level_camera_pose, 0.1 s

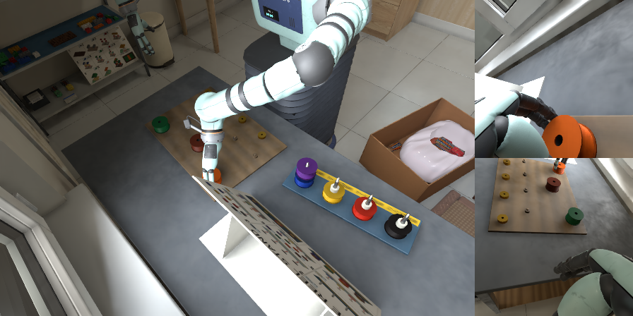R -363 599 1020, 30 89 33, 2 34 -94, 81, tips 13 -10 103, 18 89 104, 3 90 105. L -126 726 486, 0 100 0, 5 0 100, 49, tips 13 -9 105, 20 -70 105, 5 -70 105. Base. Camera 1500, -6 80 60, 100 7 0
R409650505530589533502534406081t500500500i500500500m500500500 L469681372500600500505500600049t500500500i500500500m500500500 B500500500

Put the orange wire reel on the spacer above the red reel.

L469679372500600500505500600034t501487499i499507499m500507499
